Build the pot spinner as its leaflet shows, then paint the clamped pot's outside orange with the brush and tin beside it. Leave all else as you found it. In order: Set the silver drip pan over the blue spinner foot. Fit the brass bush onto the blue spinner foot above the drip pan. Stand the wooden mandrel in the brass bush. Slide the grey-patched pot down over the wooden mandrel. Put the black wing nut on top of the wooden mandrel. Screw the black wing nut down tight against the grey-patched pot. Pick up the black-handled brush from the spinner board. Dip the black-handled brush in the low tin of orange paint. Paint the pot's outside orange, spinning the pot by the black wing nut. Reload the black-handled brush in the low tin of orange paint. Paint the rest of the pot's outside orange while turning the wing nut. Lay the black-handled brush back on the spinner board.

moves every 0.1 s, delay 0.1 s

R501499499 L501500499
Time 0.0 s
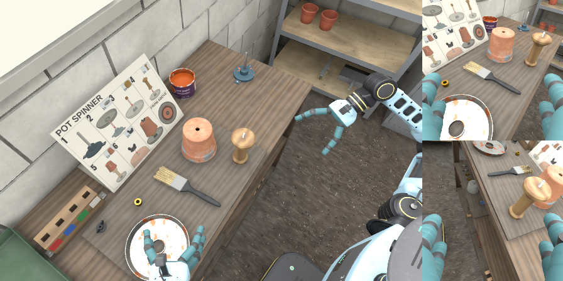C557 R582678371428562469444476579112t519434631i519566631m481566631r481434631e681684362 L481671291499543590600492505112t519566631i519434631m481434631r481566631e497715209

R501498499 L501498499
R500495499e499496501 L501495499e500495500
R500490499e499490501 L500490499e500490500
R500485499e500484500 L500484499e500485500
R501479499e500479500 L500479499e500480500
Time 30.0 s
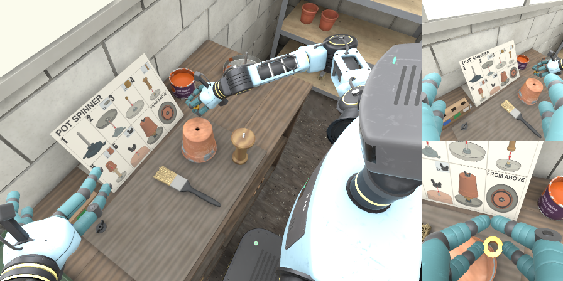C557 R488683408435572523534501594000t519490628i519506626m481518630r481483630e598635414 L443603293478543588596491528112t519566631i519434631m481434631r481566631e477647217

R541504558501514500500
R540504558501514499500
R540503557500514499500
R540503558500514499500
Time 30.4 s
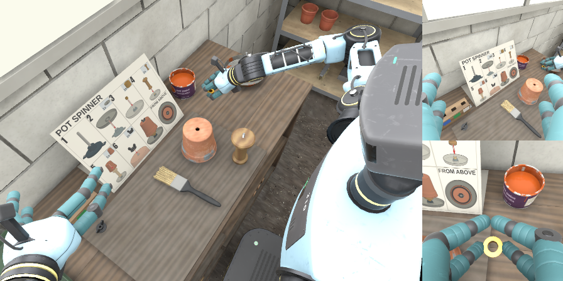C557 R501684428439572533548500588000t519490628i519506626m481518630r481483630e610627413 L443603293478543588596491528112t519566631i519434631m481434631r481566631e477647217

R541503557500514500500
R541504557500514500500
R541503557501514500500
R541503557501514500500
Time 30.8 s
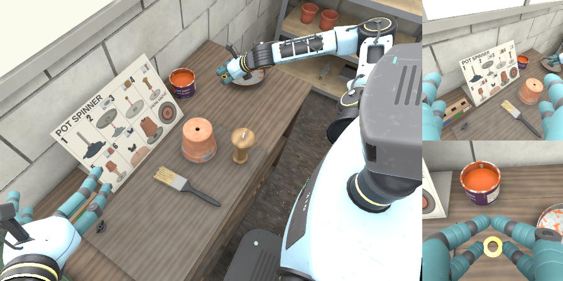C557 R514686448445572542561501579000t519490628i519506626m481518630r481483630e616620411 L443603293478543588596491528112t519566631i519434631m481434631r481566631e477647217

R540503558501514500500
R540503558500514500500
R540503557500514500500
R540503556500514500500
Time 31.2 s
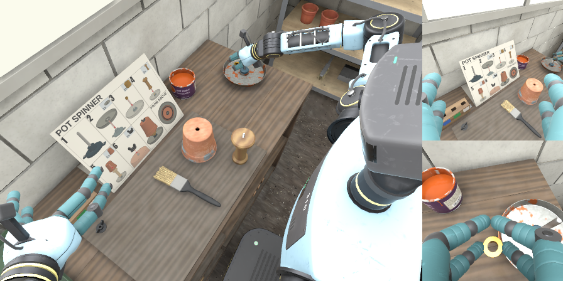C557 R527687467452572550573501568000t519490628i519506626m481518630r481483630e618618410 L443603293478543588596491528112t519566631i519434631m481434631r481566631e477647217

R535503550501513499500
R528502540501510499500
R519501526501507499500
R510499513
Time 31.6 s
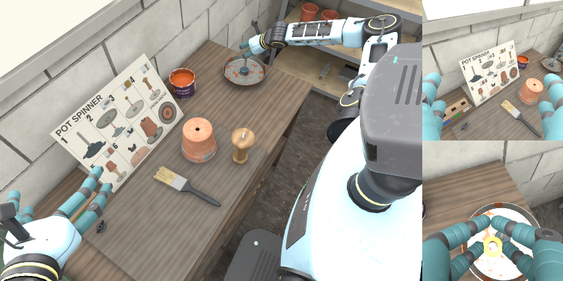C557 R539689485460572557582500557000t519490628i519506626m481518630r481483630e617619410 L443603293478543588596492528112t519566631i519434631m481434631r481566631e477647217

R504499504
hold
hold
hold
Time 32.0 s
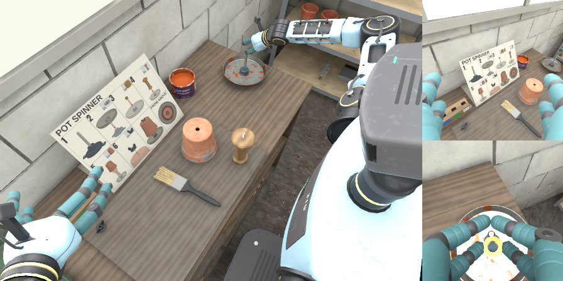C557 R542689489462572558584500555000t519490628i519506626m481518630r481483630e617619411 L443603293478543588596491528112t519566631i519434631m481434631r481566631e477647217

hold
R500499498
R500498497
hold
R500498497
hold
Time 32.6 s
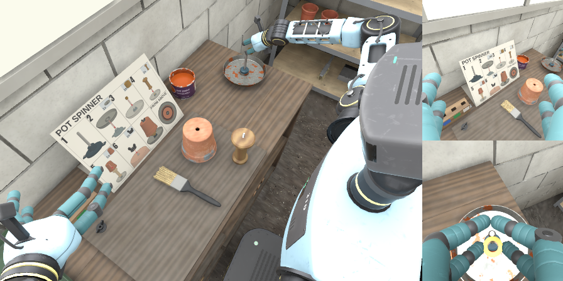C557 R542689488462572558584500554000t519490628i519506626m481518630r481483630e617619411 L443603293478543588596492528112t519566631i519434631m481434631r481566631e477647217

hold
hold
R497501505500500501500
R493502511
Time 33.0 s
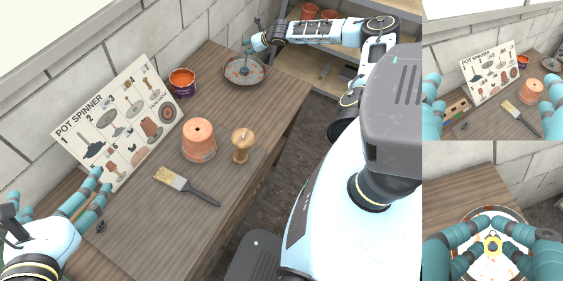C557 R542689488462572558584500554000t519490628i519506626m481518630r481483630e617619411 L443603293478543588596492528112t519566631i519434631m481434631r481566631e477647217

R492505512
R493507510
R497509505
R499510502
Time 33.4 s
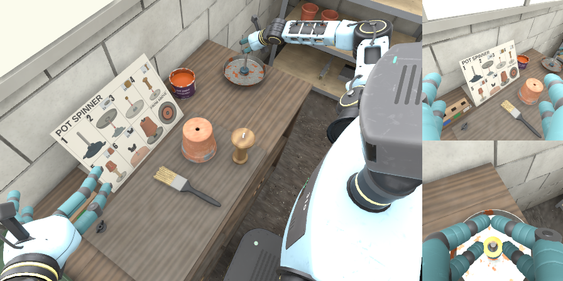C557 R539691492462572558584501555000t519490628i519506626m481518630r481483630e614623412 L443603293478543588596491528112t519566631i519434631m481434631r481566631e477647217

R501514499
R501519499
R501530499
R501541499
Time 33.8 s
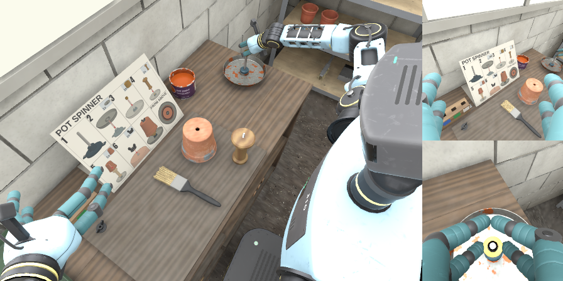C557 R539696493462572558584501555000t519490628i519506626m481518630r481483630e612626412 L443603293478543588596492528112t519566631i519434631m481434631r481566631e477647217

R501546498e485521501
R501544498
R501534498
R501525498
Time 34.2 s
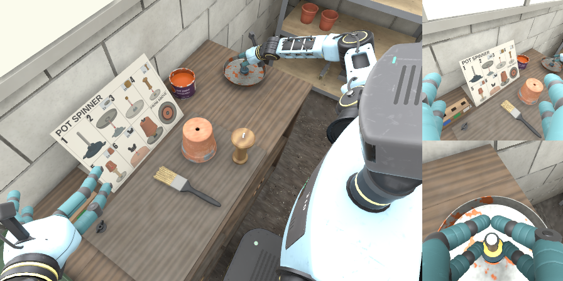C557 R539711493462572558584501555000t519490628i519506626m481518630r481483630e608633413 L443603293478543588596492528112t519566631i519434631m481434631r481566631e477647217

R501514498
hold
hold
hold
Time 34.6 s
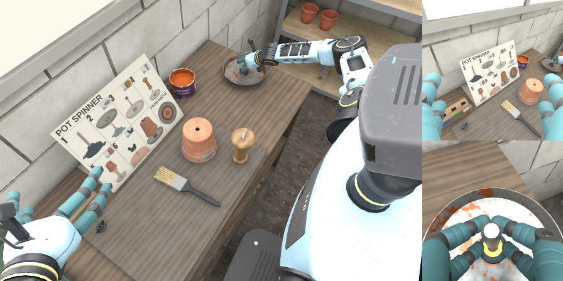C557 R539716492462572558584501555000t519490628i519506626m481518630r481483630e605636413 L443603293478543588596492528112t519566631i519434631m481434631r481566631e477647217

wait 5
R501498499t500499500i500501501m500488496r500511496
R501497499t500492502i500509503m500497499r500503499
Rt500485503i500518505m500506501r500493501
Rt500485503i500519504m500509501r500490501
Rt500490501m500510500r500490500
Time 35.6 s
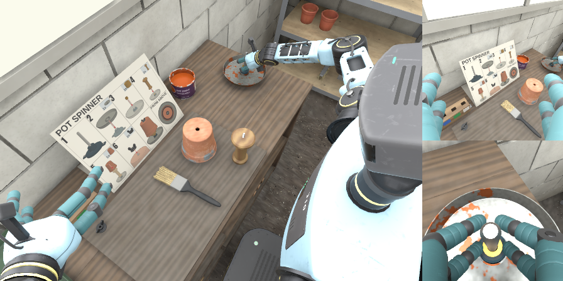C557 R539716493462572558584500554015t519483630i519513629m481519630r481481631e605636413 L443603293478543588596491528112t519566631i519434631m481434631r481566631e477647217

Rt500496500m500506500r500494500
Rm500502500r500498500
hold
R502496496
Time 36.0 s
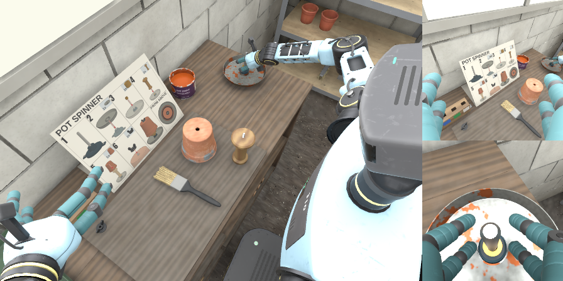C557 R539715493462572558584500554037t519473631i519526631m481527631r481472631e605636413 L443603293478543588596491528112t519566631i519434631m481434631r481566631e477647217

R505491491
R509484486
R511479482
R512476480
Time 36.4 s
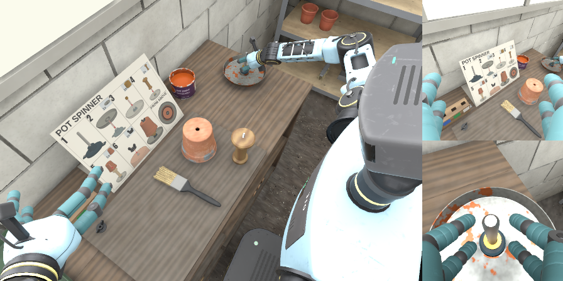C557 R541713490462572558584500554037t519473631i519527631m481527631r481473631e608634413 L443603293478543588596491528112t519566631i519434631m481434631r481566631e477647217

R513475479
R512476480
R511480482
R508485486
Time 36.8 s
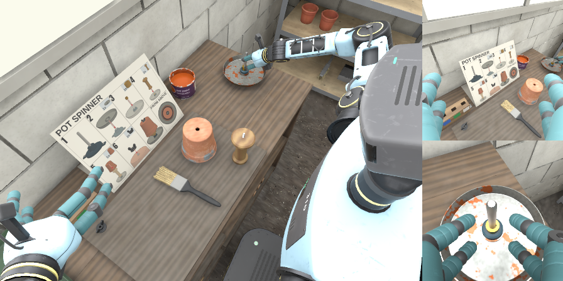C557 R544705484462572559584500554037t519473631i519527631m481527631r481473631e615624411 L443603293478543588596491528112t519566631i519434631m481434631r481566631e477647217

hold
hold
hold
hold
B500500499
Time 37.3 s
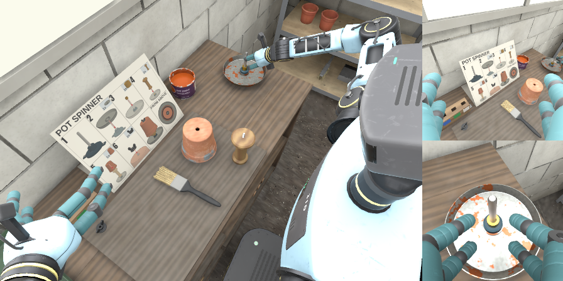C557 R546702481462572558584500554037t519473631i519527631m481527631r481473631e618620410 L443603293478543588596491528112t519566631i519434631m481434631r481566631e477647217

B500496489
B499490472
B499483454
B498479443
